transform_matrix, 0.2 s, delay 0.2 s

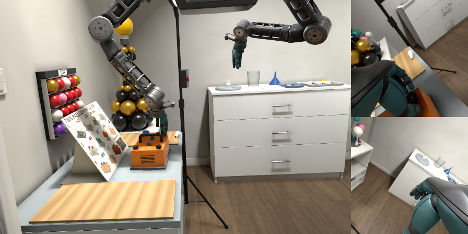R 370 -139 394, 0 0 -100, 100 -1 0, 96, tips 15 -12 123, 21 106 124, 4 106 125, -13 107 122. L 71 264 105, -1 1 -100, -100 3 1, 33, tips 18 -21 124, 24 -70 125, 5 -68 125, -10 -42 59. Base. Camera -1239 100 476, 97 7 -22, 6 -100 -6
right matrix: 0.009 1.000 -0.001 0.370 1.000 -0.009 0.000 -0.139 0.000 -0.001 -1.000 0.394; gripper: 0.096; thumb: 0.015 -0.012 0.123; index: 0.021 0.106 0.124; middle: 0.004 0.106 0.125; ring: -0.013 0.107 0.122
left matrix: -0.033 -0.999 -0.010 0.071 -0.999 0.032 0.009 0.264 -0.009 0.010 -1.000 0.105; gripper: 0.033; thumb: 0.018 -0.021 0.124; index: 0.024 -0.070 0.125; middle: 0.005 -0.068 0.125; ring: -0.010 -0.042 0.059
base: 0.000 0.000 0.000

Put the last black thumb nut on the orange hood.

left matrix: -0.033 -0.999 -0.010 0.070 -0.999 0.033 0.010 0.265 -0.010 0.011 -1.000 0.106; gripper: 0.034; thumb: 0.015 -0.022 0.124; index: 0.024 -0.072 0.125; middle: 0.006 -0.071 0.125; ring: -0.010 -0.041 0.066
